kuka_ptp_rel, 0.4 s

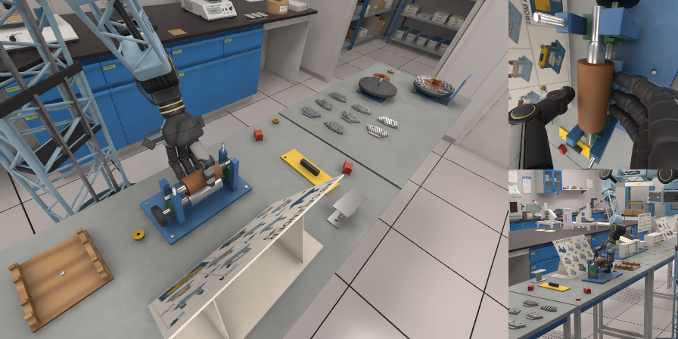R joints 45 85 27 129 20 -66 150, 509 -136 117, 43 -27 -86, -72 47 -51, 58, tips 0 -41 175, 30 40 178, 0 39 178, -30 39 178. Torso joints 915. Camera 700 -562 626, -8 70 -71, 97 20 9

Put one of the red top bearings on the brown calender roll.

PTP_REL {A1 0.11, A2 -1.08, A3 0.58, A4 2.31, A5 0.55, A6 -1.29, A7 0.30}
GRIP(59.5)
SET_thumb({thumb_x 0.0, thumb_y 1.1, thumb_z 0.0})
SET_torso({t1 0.9})
